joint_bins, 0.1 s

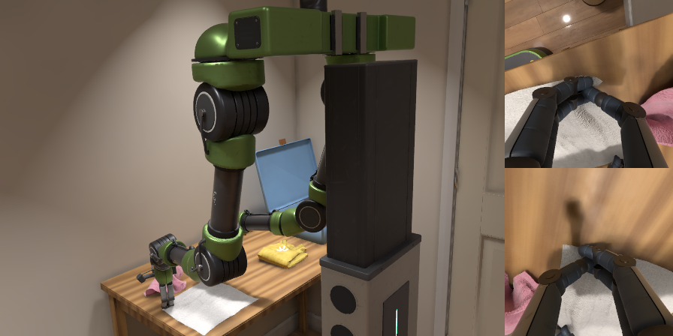R joints -12 10 73 12 -43 162, 569 -98 16, 0 0 -100, -91 -42 0, 0, tips 0 5 140, 12 -5 143, -12 -5 144. L joints -11 8 75 11 -43 163, 565 110 16, 1 0 -100, 92 -39 0, 0, tips 0 0 139, 12 -3 143, -12 -3 143. Torso joints 745. Base. Camera -572 842 782, 68 -70 -24, -73 -69 -5

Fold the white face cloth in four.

128 129 129 127 125 129 0 128 119 133 128 137 131 128 137 131 128 128 128 128 128 128 0 128 128 128 128 128 128 128 128 128 128 128 128 128
